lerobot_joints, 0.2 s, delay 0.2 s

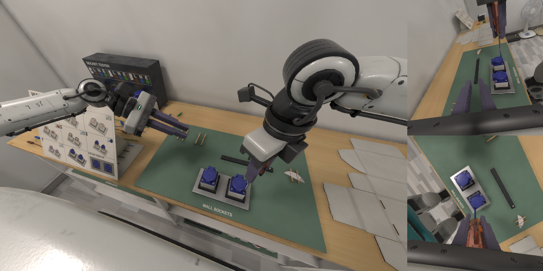R joints 98 24 -84 115 -79 95 42, 346 -52 217, 0 0 -100, 77 -64 0, 25. L joints 48 81 -52 117 -54 48 -69, 431 188 216, 26 -79 -55, -96 -19 -19, 20. Torso joints 377. Base. Camera 145 25 546, 64 21 -74, 31 -95 0
{"right_j1.pos": 98.2, "right_j2.pos": 24.3, "right_j3.pos": -84.1, "right_j4.pos": 115.5, "right_j5.pos": -79.2, "right_j6.pos": 95.1, "right_j7.pos": 42.0, "right_grip.pos": 19, "left_j1.pos": 47.5, "left_j2.pos": 81.1, "left_j3.pos": -52.5, "left_j4.pos": 117.4, "left_j5.pos": -53.9, "left_j6.pos": 47.6, "left_j7.pos": -68.6, "left_grip.pos": 16, "t1.pos": 377.4, "forward.pos": 0.0, "left.pos": 0.0, "turn_left.pos": 0.0}

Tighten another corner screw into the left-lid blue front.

{"right_j1.pos": 95.3, "right_j2.pos": 23.9, "right_j3.pos": -81.2, "right_j4.pos": 115.6, "right_j5.pos": -80.8, "right_j6.pos": 97.8, "right_j7.pos": -12.8, "right_grip.pos": 0, "left_j1.pos": 47.5, "left_j2.pos": 81.1, "left_j3.pos": -52.5, "left_j4.pos": 117.4, "left_j5.pos": -53.9, "left_j6.pos": 47.6, "left_j7.pos": -68.6, "left_grip.pos": 16, "t1.pos": 377.4, "forward.pos": 0.0, "left.pos": 0.0, "turn_left.pos": 0.0}
